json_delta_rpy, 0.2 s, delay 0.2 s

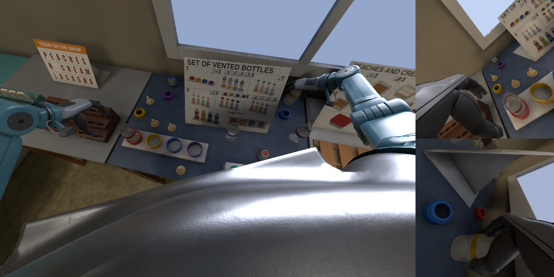R 492 -585 75, 32 -25 -91, 62 78 0, 52, tips 15 10 124, 21 77 125, 4 78 125. L 450 298 204, 0 0 -100, -94 34 0, 74, tips 15 -2 124, 21 -91 126, 4 -92 125. Base. Camera 96 -15 644, 41 -10 -91, -25 -97 0

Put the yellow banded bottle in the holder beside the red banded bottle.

{"right": {"position": {"x": 0.0, "y": -0.5, "z": 38.7}, "rotation": {"roll": 0.0, "pitch": 0.1, "yaw": 1.0}, "grip": 0.38}}
